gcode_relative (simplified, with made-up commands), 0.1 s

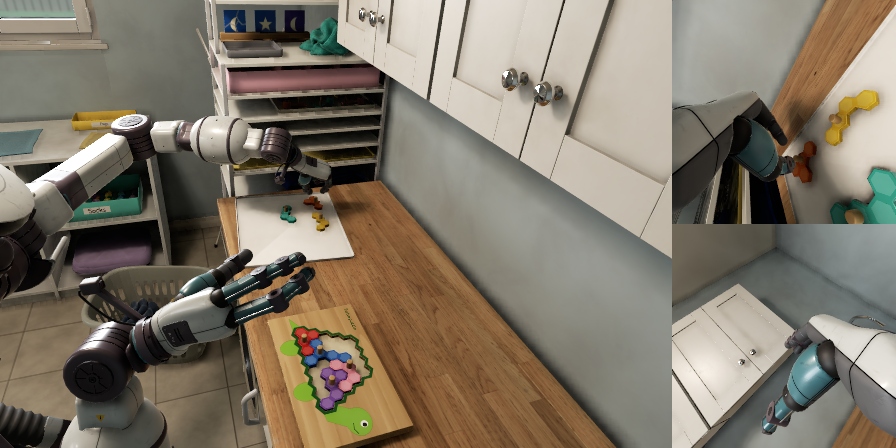R 666 -254 410, 78 60 19, 49 -77 42, 119, tips 21 -14 152, 30 130 154, 6 130 155. L 858 576 74, 9 47 -88, -100 4 -8, 11, tips 22 -36 153, 23 -80 155, 9 -54 93. Camera 653 -772 803, 17 83 -53, 98 -17 5

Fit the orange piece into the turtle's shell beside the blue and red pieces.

T2 G91 G1 X0.0 Y4.1 Z-2.7 A0.2 B0.1 C0.9 S10.7
